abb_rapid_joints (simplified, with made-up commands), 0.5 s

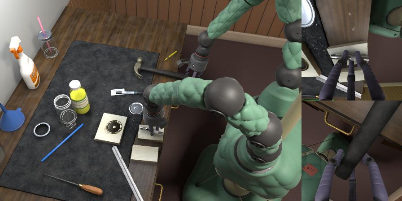R joints 0 15 19 119 -13 23 115, 422 -127 -10, 6 26 -96, 97 -25 0, 49. L joints 3 11 19 112 -32 41 154, 439 226 31, 0 0 -100, -75 -66 0, 22. Torso joints 50. Camera 141 778 1114, 29 -51 -81, -87 -50 0
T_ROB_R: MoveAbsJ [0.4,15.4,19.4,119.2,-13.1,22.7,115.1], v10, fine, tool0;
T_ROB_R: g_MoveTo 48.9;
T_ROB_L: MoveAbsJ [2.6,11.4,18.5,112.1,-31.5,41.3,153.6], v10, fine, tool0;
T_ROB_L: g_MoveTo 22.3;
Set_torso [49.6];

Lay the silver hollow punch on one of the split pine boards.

T_ROB_R: MoveAbsJ [0.5,15.4,19.3,119.1,-13.2,23.0,115.1], v10, fine, tool0;
T_ROB_R: g_MoveTo 71.4;
T_ROB_L: MoveAbsJ [2.4,11.5,18.6,111.9,-31.7,41.6,153.8], v10, fine, tool0;
T_ROB_L: g_MoveTo 50.1;
